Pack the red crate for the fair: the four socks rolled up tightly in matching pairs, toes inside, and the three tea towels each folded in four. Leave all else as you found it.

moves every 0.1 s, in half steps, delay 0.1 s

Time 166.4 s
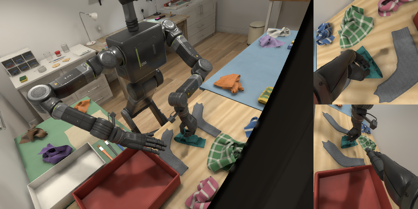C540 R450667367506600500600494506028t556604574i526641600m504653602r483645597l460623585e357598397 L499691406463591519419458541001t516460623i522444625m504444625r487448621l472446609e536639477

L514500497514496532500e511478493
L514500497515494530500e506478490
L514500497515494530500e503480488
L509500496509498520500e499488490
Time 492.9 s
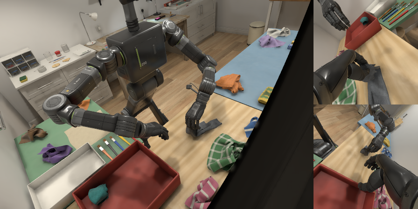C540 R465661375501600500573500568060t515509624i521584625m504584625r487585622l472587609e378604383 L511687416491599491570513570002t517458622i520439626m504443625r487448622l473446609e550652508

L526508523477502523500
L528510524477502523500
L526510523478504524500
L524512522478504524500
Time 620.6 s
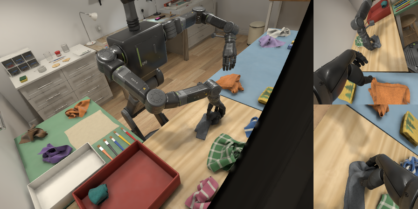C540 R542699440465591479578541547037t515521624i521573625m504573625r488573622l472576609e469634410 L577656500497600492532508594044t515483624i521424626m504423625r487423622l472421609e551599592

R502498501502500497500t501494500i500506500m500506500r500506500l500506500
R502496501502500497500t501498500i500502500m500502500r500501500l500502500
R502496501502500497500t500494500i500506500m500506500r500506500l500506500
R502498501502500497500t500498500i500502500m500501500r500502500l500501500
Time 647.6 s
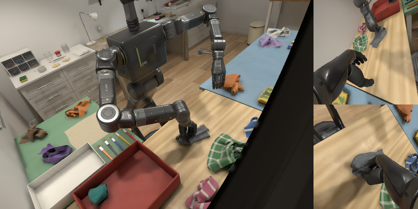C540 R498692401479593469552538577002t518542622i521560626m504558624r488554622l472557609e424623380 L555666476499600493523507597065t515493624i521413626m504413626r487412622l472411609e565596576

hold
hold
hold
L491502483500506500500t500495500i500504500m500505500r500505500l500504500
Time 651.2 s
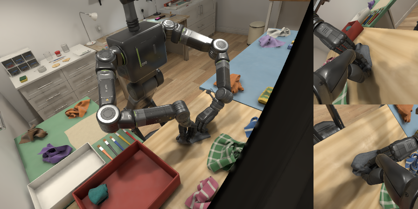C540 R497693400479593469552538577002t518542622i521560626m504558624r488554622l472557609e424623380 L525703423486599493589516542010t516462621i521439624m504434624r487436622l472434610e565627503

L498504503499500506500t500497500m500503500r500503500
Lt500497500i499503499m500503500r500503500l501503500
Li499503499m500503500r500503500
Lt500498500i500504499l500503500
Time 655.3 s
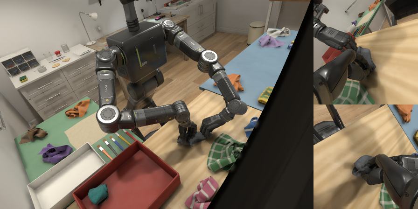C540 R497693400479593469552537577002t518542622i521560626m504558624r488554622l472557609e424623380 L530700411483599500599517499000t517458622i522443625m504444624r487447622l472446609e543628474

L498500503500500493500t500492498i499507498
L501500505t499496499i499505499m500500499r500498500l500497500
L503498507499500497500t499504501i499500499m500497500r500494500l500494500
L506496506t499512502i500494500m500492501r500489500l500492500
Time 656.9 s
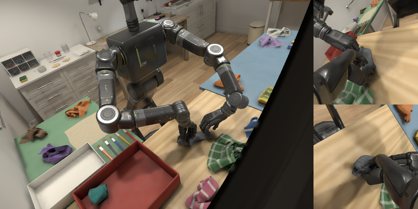C540 R497693400479593469552537577002t518542622i521560626m504558624r488554622l472557609e424623380 L534693413487599499599513507042t515481624i521425626m504424625r487424622l472422610e555622483

L519446558499466497500
L525450575501464498500e563458608
L528454585501464498500e554456616
L530460590501464498500e542460621
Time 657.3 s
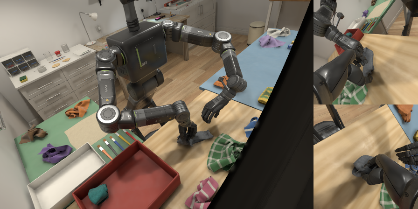C540 R497693400479593469552537577002t518542622i521560626m504558624r488554622l472557609e424623380 L538681424490599496594511532044t515483624i521423626m504423625r487423622l473421610e570613504

L530466593501466498500e529464622
L531466591503466499500e517466622
L531468589503464499500e506468614
L530470581501464498500
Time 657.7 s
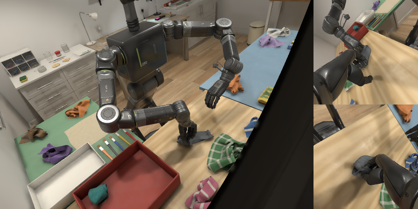C540 R497693401479593469552538577002t518542622i521560626m504558624r488554622l472557609e424623380 L545674443493600495583509555044t515483624i521423626m504423625r487423622l473421610e576605530

L527472575501466498500
L527472575503466499500
L527474575502464501500
L527476575502464501500
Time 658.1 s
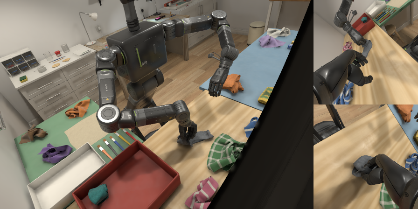C540 R498693401479593469552538577002t518542622i521560626m504558624r488554622l472557609e424623380 L551668460495600494565508575044t515483624i521423626m504423625r487423622l473421610e574600553

L529478571501466498500
L528480566501468498500
L522484560503470499500
L517488545502478501500
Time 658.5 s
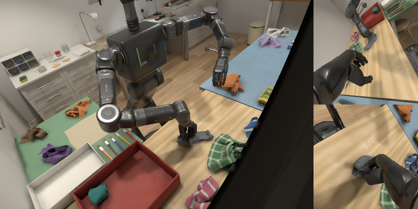C540 R498693401479593469552538577002t518542622i521560626m504558624r488554622l472557609e424623380 L558663475497600493544508590044t515483624i521423626m504423625r487423622l473421610e566598573

L512492531500484500500
L507496516
hold
hold
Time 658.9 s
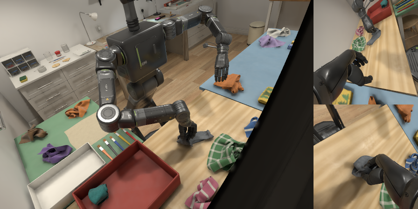C540 R498693401479593469552538577002t518542622i521560626m504558624r488554622l472557609e424623380 L561662483498600493532507594044t515483624i521423626m504423625r487423622l473421610e560598582

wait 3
L497498498
hold
L497498498
hold
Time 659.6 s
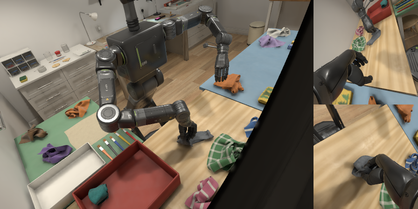C540 R498693401479593469552538577002t518542622i521560626m504558624r488554622l472557609e424623380 L561662482498600493532507594044t515483624i521423626m504423625r487423622l473421610e560598582

hold
R500496500497504501500
R501492503495508504500
R501488505493512508500
R503486507490516508500
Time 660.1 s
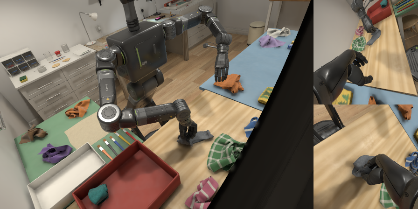C540 R498692401476591468554541574002t518542622i521560626m504558624r488554622l472557609e425623380 L561662482498600493532507594044t515483624i521423626m504423625r487423622l473421610e561598582

R505486508488518509500
R505488508488520509500
R506490506488520512500
R506492506488520512500
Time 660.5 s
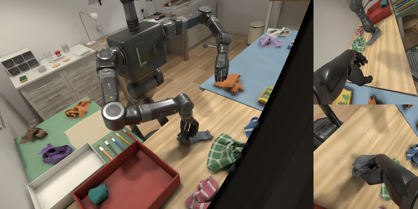C540 R499689402465586464560550562002t518542622i521560626m504558624r488554622l472557609e430622380 L561662482498600493532507594044t515483624i521423626m504423625r487423622l473421610e561598582

R508496507487520513500
R509500505489520514500
R509500505491518515500
R509500505490518517500i499488496
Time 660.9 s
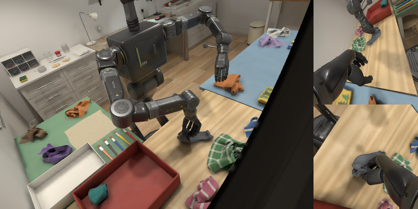C540 R500689404451579464563561548002t518542622i521560626m504558624r488554622l472557609e438621382 L561662482498600493532507594044t515483624i521423626m504423625r487423622l473421610e561598582

R509500505488518516500
R510502506489518514500
R511502504491518515500t500514494l500499500
R511502504490518517500
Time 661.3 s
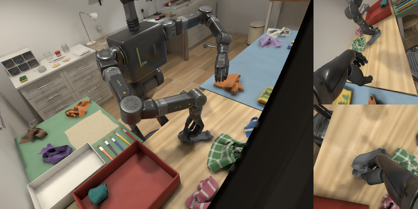C540 R502689405437569465560572535002t517542623i521560626m504558624r488554622l472557609e447621386 L561662482498600493532507594044t515483624i521423626m504423625r487423622l473421610e561598582

R510502503491516515500
R509502505492514514500e537496520
R507502504494510510500
R505500503496508507500
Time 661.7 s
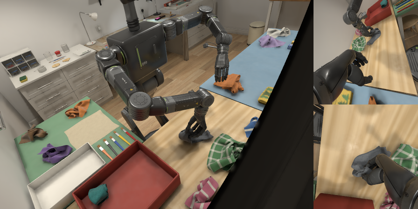C540 R504689406426559469555580523002t517542623i521560626m504558624r488554622l472556609e455621390 L561662482498600493532507594044t515483624i521423626m504423625r487423622l473421610e561598582

hold
R498498499
hold
Rm500496499
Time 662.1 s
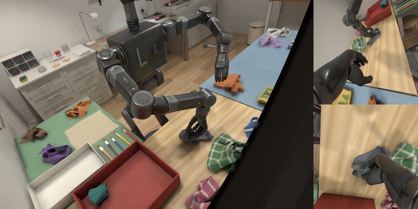C540 R505689406424558471554582521002t517542623i521559626m504558624r488554622l472556609e458621392 L561662482498600493532507594044t515483624i521423626m504423625r487423622l473421610e561598582

hold
R502502501499502502500
R503506502499506502500i500488496
R506510506499510502500t500515494
R509512505498510503500
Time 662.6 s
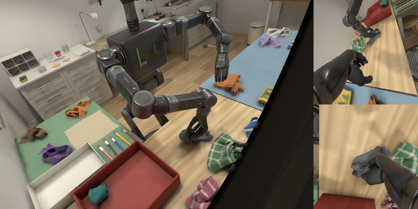C540 R505690406423557472553582519002t517542623i521559626m504557624r488554622l472556609e459622393 L561662482498600493532507594044t515483624i521423626m504423625r487423622l473421610e561598582

R510516506498512503500r500499500
R509518505499514502500
R507518504500512500500
R506516501500510500500i499488496
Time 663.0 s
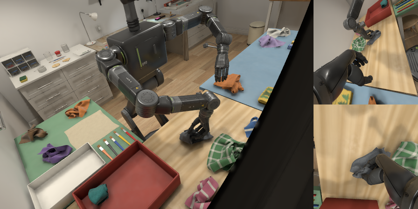C540 R508693408419555479553584514002t517541623i521559626m504558624r488553622l472556609e462624396 L561662482498600493532507594044t515483624i521423626m504423625r487423622l473421610e561598582

R504512500500508500500
R502508501l501499500
R500504500500502500500
hold
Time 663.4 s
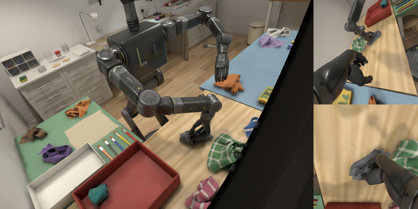C540 R509696408418554483553584511002t517541623i521559626m504558624r488553622l472555609e463626398 L561662482498600493532507594044t515483624i521423626m504423625r487423622l473421610e561598582

hold
hold
R497498501503502488500t500514495i499489496l500501500
R499496502504502477500t499506498i499493498m500498500r500502500l500503500
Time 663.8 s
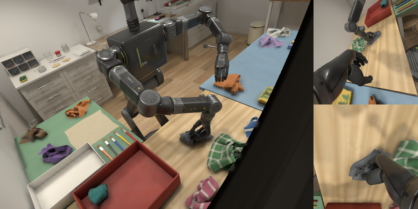C540 R509697408418555484554583511002t517541623i521559626m504558624r488553622l473555609e464626399 L561662482498600493532507594044t515483624i521423626m504423625r487423622l473421610e561598582

R497496501504504474500t499498500i500497499m500500501r500505500l500505500
R497496501504504474500t499495501i500499500r500505500l500505500
R497496501505504473500t498494501
R497496501507502474500t499493501i500501500m500503500r500504500l500504500
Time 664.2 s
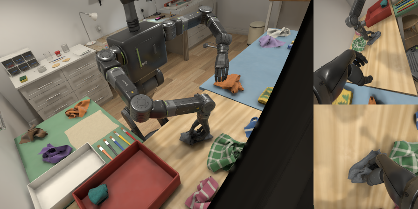C540 R510697409430570487569571511006t516537624i521559626m504558625r488557622l473560609e455626392 L561662482498600493532507594044t515483624i521423626m504423625r487423622l473421610e561598582

R497498501506502475500t499494501i500502500r500504500
R498498499504502477500t500496500r500503500
R498496499504500477500t500499500e464498483
R498496499503500476500i500502500m500502500r500502500l500502500
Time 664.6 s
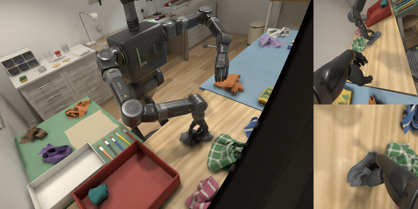C540 R510697409444582491581557513015t515531625i521560626m504561625r488561622l473563609e446627388 L561662482498600493532507594044t515483624i521423626m504423625r487423622l473421610e561598582

R497498501505500473500t500499500i500503500m500503500r500503500l500503500
R499500502505500468500m500502500r500502500
R500498500504500470500t500496500i500504500m500504500r500504500l500504500
R500498500504500474500t500499500i500502500m500501500r500501500l500502500
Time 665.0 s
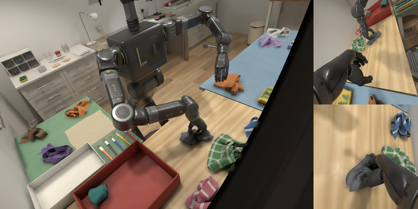C540 R511697409462592494591538514018t515530625i521563626m504563625r488564622l473566609e436628384 L561662482498600493532507594044t515483624i521423626m504423625r487423622l473421610e561598582

R500500500504500477500t500495500i500505500m500505500r500505500l500505500
R503500499505500480500t500499500i500501500m500501500r500501500l500501500
R502500501503500483500t500494500i500506500m500506500r500506500l500506500
R502498501503500483500t501499500i500501500m500501500r500501500l500501500
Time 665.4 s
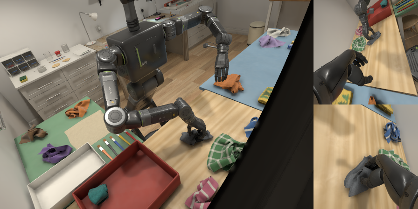C540 R513698409477597496596523515025t514527625i521567626m504567625r488567622l473569609e428630383 L561662482498600493532507594044t515483624i521423626m504423625r487423622l473421610e560598582

R500498500502500485500t501494500i500506500m500506500r500506500l500506500
R501498498501500487500t500499500i500501500m500501500r500501500l500501500
R502498501503500488500t500494500i500506500m500506500r500506500l500506500
R502500501503500488500t500494500i500505500m500506500r500506500l500506500
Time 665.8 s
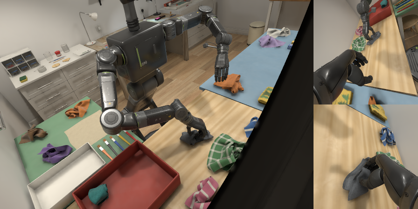C540 R514697409488599498598513516034t515523625i521571626m504571626r488572622l473574609e423632383 L561662482498600493532507594044t515483624i521423626m504423625r487423622l473421610e560598582

hold
hold
hold
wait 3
R498482499t500497500i500503500m500502500r500502500l500502500
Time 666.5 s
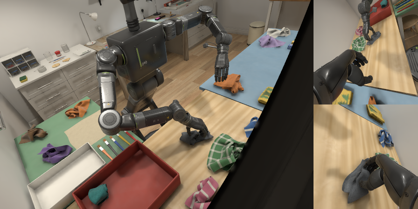C540 R514698410492600498598508516045t515517625i521576626m504577626r488578622l473580610e421633383 L561662482498600493532507594044t515483624i521423626m504423625r487423622l473421610e560598582

R498462499501500498500t500499500i500501500m500501500r500501500l500501500
R498448499t500495500i500505500m500505500r500505500l500505500
R495442497499502497500 L495498497t500503500i500497500m500497500r500497500l500497500
R479444488500506496500t500496500e473470486 L491500488503504499500
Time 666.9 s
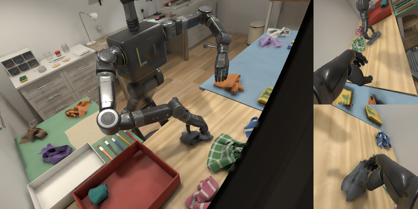C540 R514691410493600499598507516049t515515625i521578626m504579626r487580622l472582610e420630382 L561662482498600493532507594044t515483624i521423626m504423625r487423622l473421610e560598582

R463448476501510494500 L484500476503508499500i500498500m500498500
R442456460501512494500 L476502462503514499500t500504500i500496500m500496500r500496500l500497500
R431460452501512494500 L470506454502520497500t500502500i500498500m500498500r500498500
R424466447501512494500 L466508447502522497500t500506500i500494500m500494500r500494500l501497500e537494434
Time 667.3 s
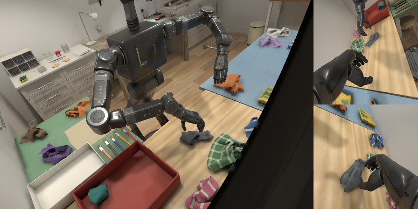C540 R508680405497600499599503509056t515511625i521582626m504582626r487583622l472585610e410624379 L558663478498600495538506593051t515486624i521420626m504420625r487420622l472417610e564598576

R424468447500512496500t500498500i500503500m500502500r500502500l500502500 L464508443504524498500t500502500i500498500m500498500r500498500l500498500
R427470451500512496500 L463506441504524498500t500507500i500494500m500494500r500493500l501496500
R433470453500514496500 L463510441504524498500t500502500i500498500m500498500r500498500l500497500
R435472456500514496500 L462510442504524498500t500507500i500493500m500493500r500493500l500496499
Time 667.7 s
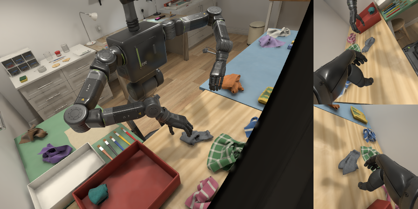C540 R492673394501600499600499500058t515510625i521584626m504584626r487584622l472587609e391617380 L551665466499600498553503585060t515490624i521416626m504416625r487415622l473413610e572597561

R436474455499514497500 L462508442504524498500t500502500i500498500m500498500r500498500
R435474454499514497500 L462510442502524497500t500507500i500493500m500493500r500493500l500494498
R436476455500514496500 L463510445501524498500t500503500i500498500m500498500r500498500l499495498e508504416
R441480458500514496500 L463510445501524498500t500508500i500493500m500493500r500493500l499493497e505502419
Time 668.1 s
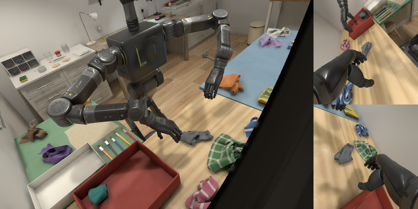C540 R478668384504600499599496490060t515510625i521585626m504584625r487585622l472587610e375610385 L543667454501600501567499574070t515496624i521410626m504410625r487409622l473411609e576598542

R447484461499512497500 L463510445502524497500t500503500i500498500m500497500r500498500e499506416
R458490470501510498500 L463514445502526497500t500507500i500493500m500492500r500493500l500493497e495512415
R471490478501506498500 L464510443500526496500t500503500i500497500m500497500r500497500l499494497e490508415
R486496489500504500500 L463514445500524496500t501507499i500492499m500493500r500492500l499491496
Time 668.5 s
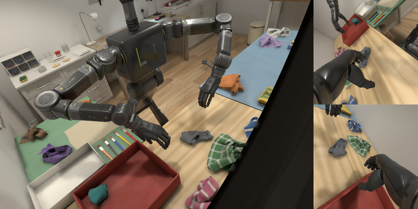C540 R467665375507600499598493481060t515510625i521585626m504584625r487585622l472587610e365603391 L536670441503600502580497560083t514502624i521404626m504404625r487404622l473407608e576600524

R495496497 L464512448501524498500t501503500i500497500m500497500r500497500l499495497
L466510452501522498500t500505499i500495499m500495500r501495500l499493497
L470510456501520498500
L476508467499516497500l500499500
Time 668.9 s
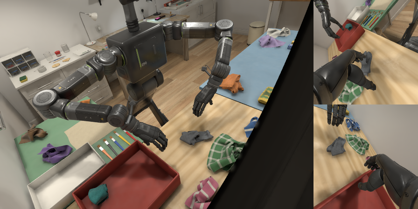C540 R465664374507600499598493479060t515510625i521585626m504584625r487585622l472587610e363603392 L528673430505600503589494545096t515509624i521397625m504398625r487398622l472399604e572603507

L483506478499512497500t500501500l500499500
L492502490
L497498501500502500500
L501498503e498496496
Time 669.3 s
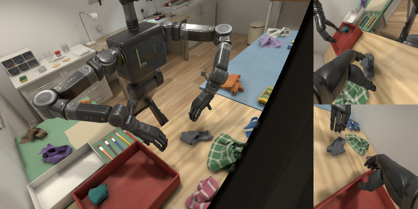C540 R465664374507600499598493479060t515510625i521585626m504584625r487585622l472587610e363603392 L524675424507600502593492536096t515511623i521398625m504396625r488395622l472398603e569605499

Le498496496
hold
hold
hold
